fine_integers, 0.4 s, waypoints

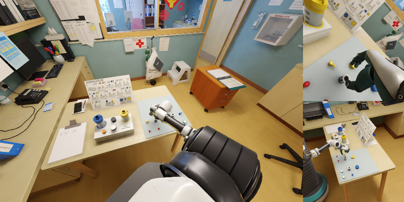R 417 -435 867, 0 1 -100, 98 -20 0, 46, tips 15 16 124, 24 77 126, 6 78 125, -10 40 66, -21 39 59. Base. Head -43 45. Camera 49 -61 1562, 52 -48 -71, -68 -73 0
41699,-43451,86705,-24347,-19811,-113,4637,1492,1606,12446,2357,7726,12570,643,7760,12542,-982,3999,6587,-2130,3883,5923,0,0,0,-7474,7863

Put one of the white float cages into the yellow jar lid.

40707,-44521,83727,-24368,-19806,-88,4642,1483,1535,12465,2351,7804,12577,642,7755,12546,-990,4075,6534,-2103,3891,5888,-4,-1,4,-7468,7864
